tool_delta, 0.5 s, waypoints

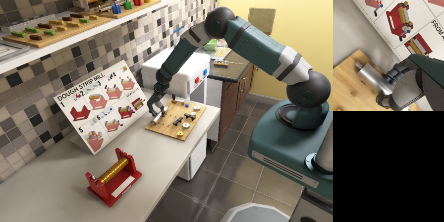R -91 694 917, 29 95 -10, -84 30 45, 27, tips 15 26 124, 21 67 125, 4 68 125. Base. Camera 1585, -5 59 81, 100 8 0

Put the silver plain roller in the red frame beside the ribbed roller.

R525488459502503500485t502525492i499484495m501491497 B500500500
